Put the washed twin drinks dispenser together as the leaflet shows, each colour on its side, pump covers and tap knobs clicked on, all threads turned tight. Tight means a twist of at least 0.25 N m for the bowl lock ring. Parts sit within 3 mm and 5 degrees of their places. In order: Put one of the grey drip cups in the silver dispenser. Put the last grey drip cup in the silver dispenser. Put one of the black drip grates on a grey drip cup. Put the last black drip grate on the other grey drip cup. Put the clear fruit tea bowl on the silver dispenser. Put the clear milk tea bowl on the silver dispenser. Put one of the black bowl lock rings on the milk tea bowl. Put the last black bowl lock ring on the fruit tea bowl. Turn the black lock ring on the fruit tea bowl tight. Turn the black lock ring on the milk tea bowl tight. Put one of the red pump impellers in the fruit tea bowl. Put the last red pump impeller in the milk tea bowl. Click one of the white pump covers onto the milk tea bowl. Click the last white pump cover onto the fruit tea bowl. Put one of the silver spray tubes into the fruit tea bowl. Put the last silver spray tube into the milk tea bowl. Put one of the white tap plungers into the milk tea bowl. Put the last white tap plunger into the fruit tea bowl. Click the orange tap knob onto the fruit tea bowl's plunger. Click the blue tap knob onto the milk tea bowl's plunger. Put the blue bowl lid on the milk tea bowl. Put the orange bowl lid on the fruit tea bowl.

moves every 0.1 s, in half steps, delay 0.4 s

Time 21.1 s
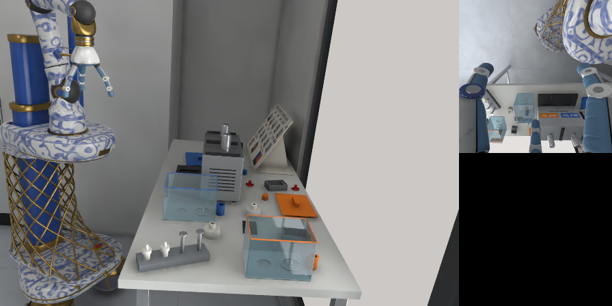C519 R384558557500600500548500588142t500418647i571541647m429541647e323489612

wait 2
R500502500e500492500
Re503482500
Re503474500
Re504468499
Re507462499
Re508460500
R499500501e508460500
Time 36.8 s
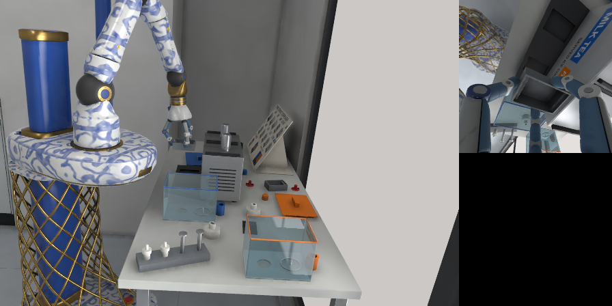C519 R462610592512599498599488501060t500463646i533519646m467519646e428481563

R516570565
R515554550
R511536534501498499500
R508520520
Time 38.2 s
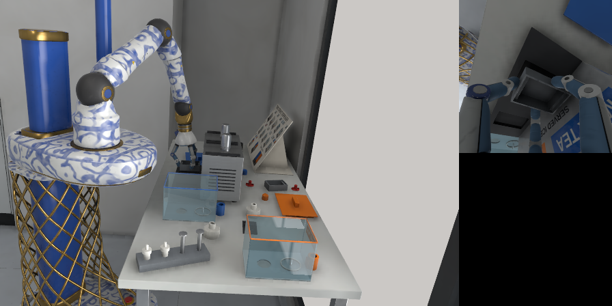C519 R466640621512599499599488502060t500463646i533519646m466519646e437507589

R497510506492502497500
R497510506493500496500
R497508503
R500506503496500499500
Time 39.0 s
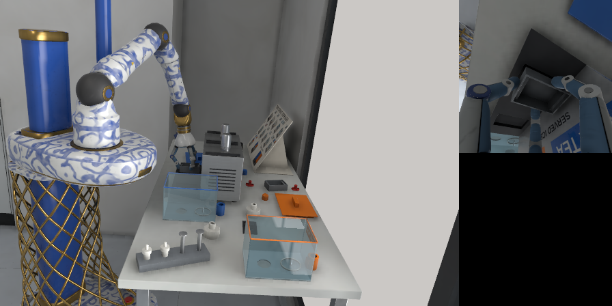C519 R466643622515599493599486502060t500463646i533520646m466519646e434511593

R496504501
hold
R497502503501500501500
R499504501504500504500
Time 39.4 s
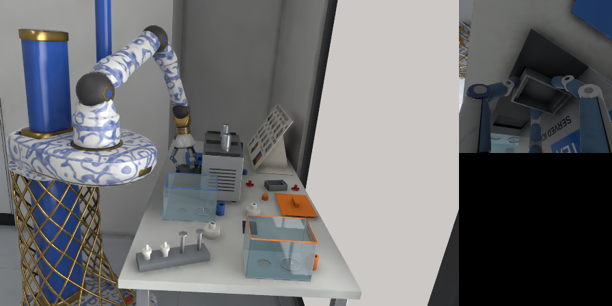C519 R466645622516598491599484503060t500463646i533520646m467519646e433513595

R500504500506500506500
R500506500507500507500
R501506499508500506500
R501506499507500504500i485493496m519494495
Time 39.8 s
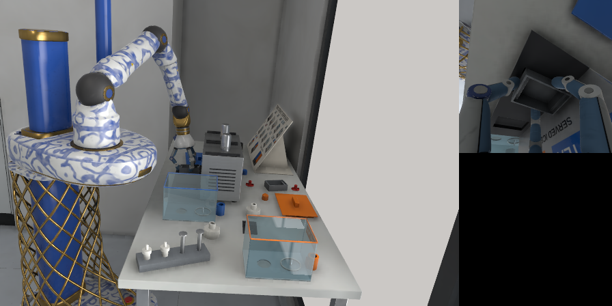C519 R465645623515599492599485502060t500464646i532520646m466520646e433513595

R500506497506500503500t500509498m520493495
hold
R501504499
R501504499
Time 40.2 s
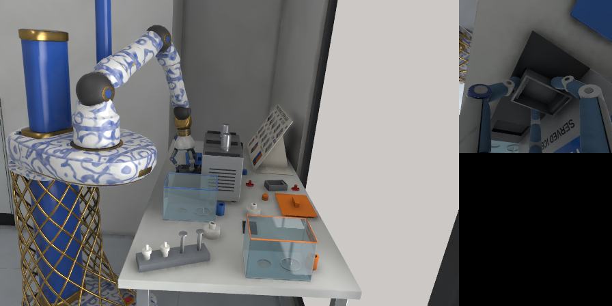C519 R465646622512599497599488502060t500464646i532519645m466520646e437512593

R501504499501500501500
hold
hold
Rt500507498i488495497m515495496
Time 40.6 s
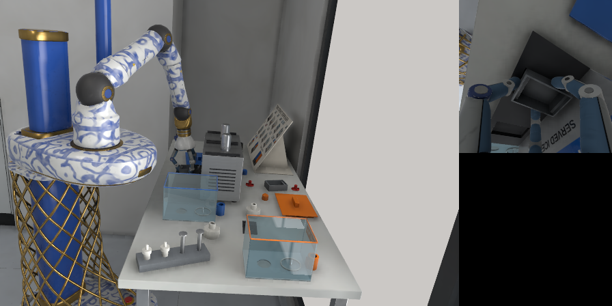C519 R465646622512599499599488501060t500464646i532519645m466520646e437512592

Rt500502499i496498499m505498499
Rt500499500i501500500m499500500
Rt500498500i501500500m499501500
Rt500497500i501501500m499501500
Rt500496500i501501500m499501500
Rt500491501i505503500m495503500
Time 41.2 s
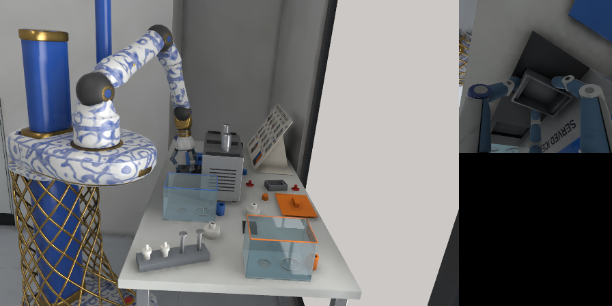C519 R466646622512599499599488501061t500464646i534520645m465520646e438512592

Rt500488502i506504501m494503501
Rt500487502i505503501m496502501
Rt500487502i502501501m499501501
Rt500489501
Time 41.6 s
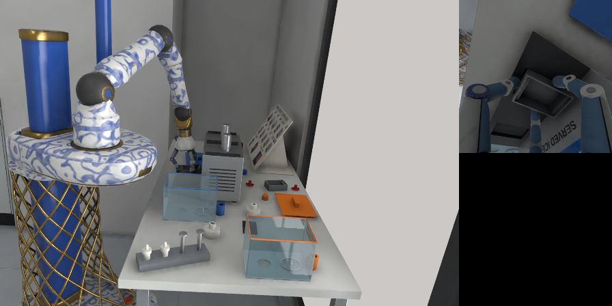C519 R466646622511599499599489501066t500462645i536521645m463522646e438512592

Rt500495500
Rt500501500
R500500500500500500500t500505500
hold
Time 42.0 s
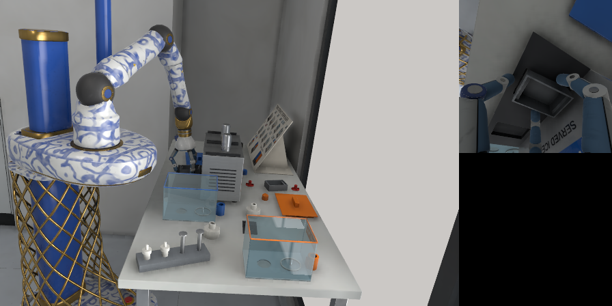C519 R465647622511599499599489501081t500448647i541524647m459524647e438512592

Rt500505499
R501498499t500505499
Rt500505499
Rt500504500
R500494500t500503500
R500484500
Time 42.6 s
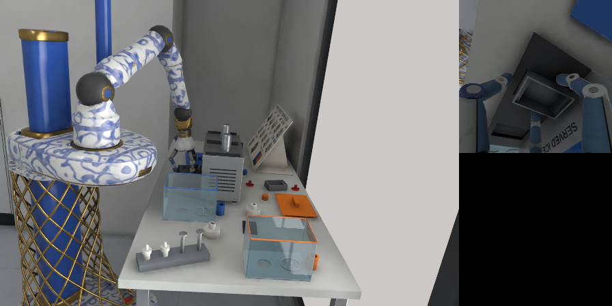C519 R465647622511599499599489501079t500451647i540523647m459524647e438512592

R500466500
R500454500t500499500
R500460500t500498500
R500476500
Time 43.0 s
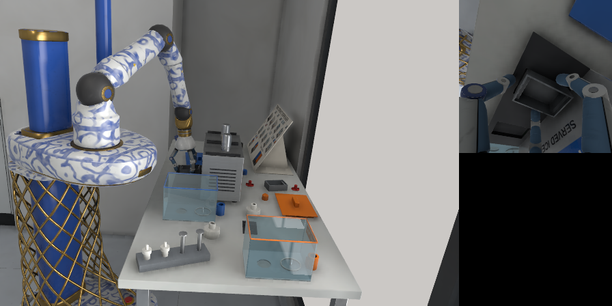C519 R466645622511599499599489501077t500455646i540523647m459524647e438511591

R500488500
hold
hold
hold
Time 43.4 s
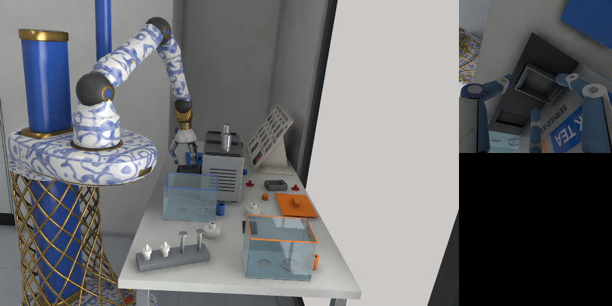C519 R466637622511599499599489501078t500454646i540523647m459524647e437505588

R500496494
R499486484
R502470465
R502452445
R504434427
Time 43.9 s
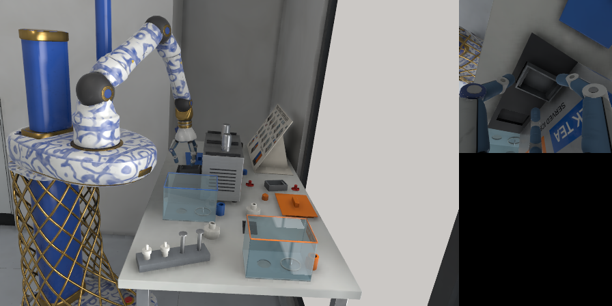C519 R466636622511599499599489501078t500453646i540523647m459524647e437504587

R504424415500500503500
R504420407
R506422405499498504500
R512422405
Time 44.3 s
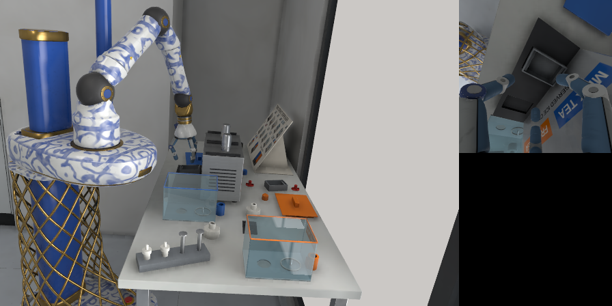C519 R466626611512599500599488501078t500453646i540523647m459524647e435494578

R519426404499498504500
R530434402499496504500
R544446402499496504500
R561462402499494504500
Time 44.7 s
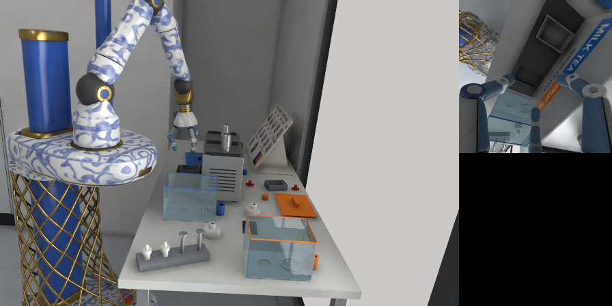C519 R468609590510600500599490502078t500453646i540523647m459524647e432479557

R572476402499494504500
R579492404499494504500
R582504407499492504500
R585516410497492503500e558524480
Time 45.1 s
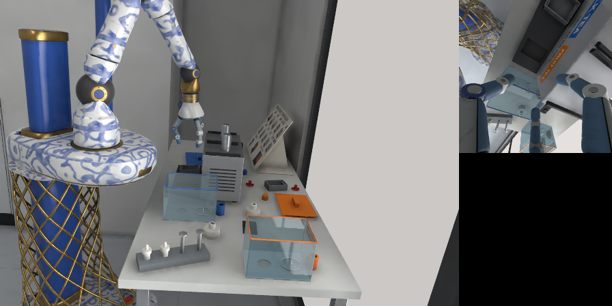C519 R477598569507600501600493506078t500453646i540523647m459524647e428473541

R584522411499492501500e564530480
R585526412499492501500
R584530414499494501500
R586532414499492501500
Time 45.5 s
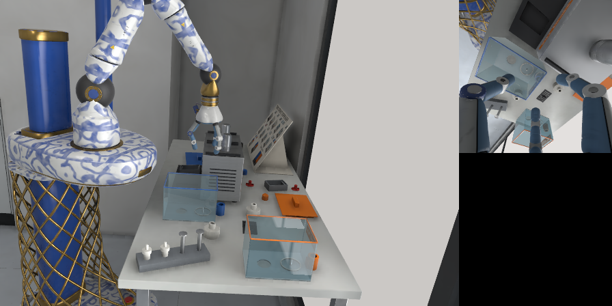C519 R495598549504600500599496511078t500453646i540523647m459524647e438477534

R585532415499492501500
R585534415500492500500
R586534417500492500500
R585534418499492499500
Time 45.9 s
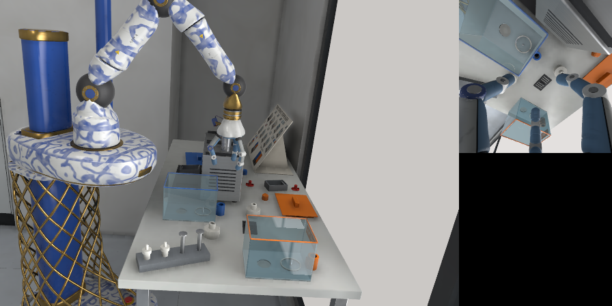C519 R513604530501600500598499517078t500453646i540523647m459524647e454486527

R582532421499494499500
R572528431499494499500
R559524443499494499500
R537516464
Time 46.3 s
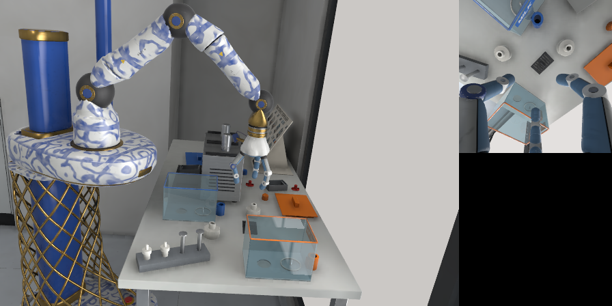C519 R532611511499600501597500523078t500453646i540523647m459524647e467500516

R522508482
R510502493
hold
hold
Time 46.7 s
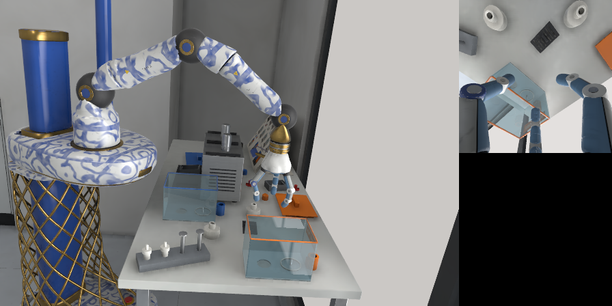C519 R544616498499600501596501526078t500453646i540523647m459524647e475514510

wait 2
B499500500
B492503500
B481508500
B471512500
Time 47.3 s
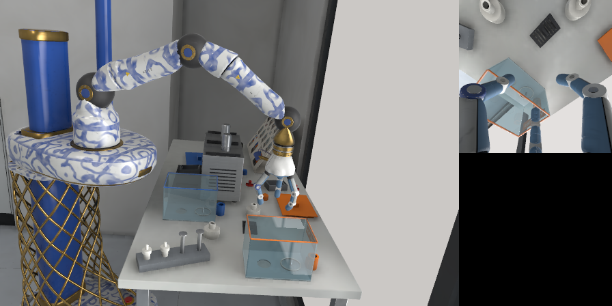C519 R546617497500600500596500526078t500453646i540523647m459524647e475515509

B469512500
B474510500
B486505500
B496503500
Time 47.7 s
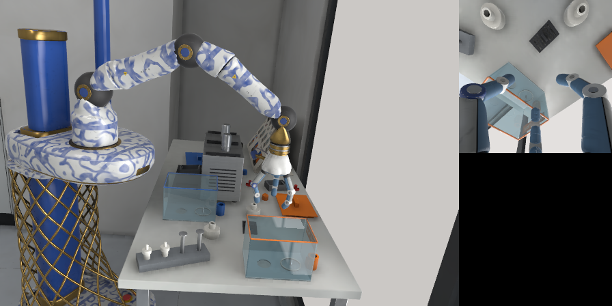C519 R541617504500600500596500526078t500453646i540523647m459524647e470515515

B500505500
B498510500
B496515500
B495520500
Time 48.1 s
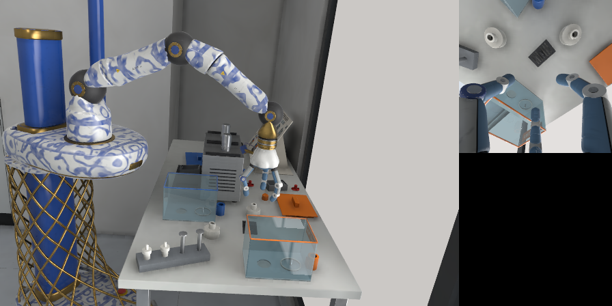C519 R536617510500600500596500526078t500453646i540523647m459524647e465515522

B494524501
B493528501
B491532501
B490536501
